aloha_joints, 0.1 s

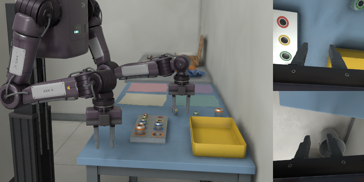R joints -18 5 6 123 24 -107 40, 342 -301 74, 0 1 -100, 93 37 0, 35. L joints 16 -1 -9 87 5 -104 -76, 528 164 70, 0 0 -100, 99 17 0, 46. Torso joints 845. Base. Camera 698 -1256 493, -25 94 -23, 97 25 0
[0.287, -0.023, -0.159, 1.523, 0.091, -1.806, -1.332, 0.42, -0.315, 0.085, 0.110, 2.150, 0.426, -1.867, 0.704, 0.32, 0.845, 0.000, 0.000, 0.000]

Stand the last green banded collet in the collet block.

[0.343, -0.008, -0.070, 1.447, 0.060, -1.783, -1.391, 0.42, -0.315, 0.085, 0.110, 2.150, 0.426, -1.867, 0.704, 0.32, 0.845, 0.000, 0.000, 0.000]
